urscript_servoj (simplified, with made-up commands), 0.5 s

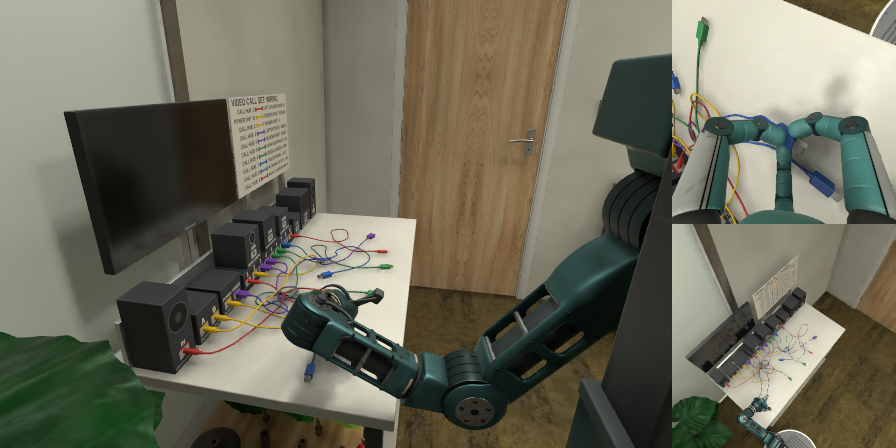R joints -95 29 90 -77 -106 -116, 223 431 36, 51 -3 -86, -86 4 -51, 11, tips 0 -7 129, 13 7 135, -17 10 137. Torso joints 547. Base. Camera -416 285 535, 91 22 -35, 23 -97 -1
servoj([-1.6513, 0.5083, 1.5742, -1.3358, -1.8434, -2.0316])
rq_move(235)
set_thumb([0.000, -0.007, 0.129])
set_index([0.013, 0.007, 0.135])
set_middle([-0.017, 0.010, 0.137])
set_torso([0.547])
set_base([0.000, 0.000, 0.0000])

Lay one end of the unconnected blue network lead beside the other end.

servoj([-1.6288, 0.5428, 1.4073, -1.3168, -1.8694, -1.8779])
rq_move(255)
set_thumb([0.000, -0.007, 0.130])
set_index([-0.002, -0.001, 0.124])
set_middle([0.000, 0.000, 0.124])
set_base([0.000, 0.000, 0.0001])
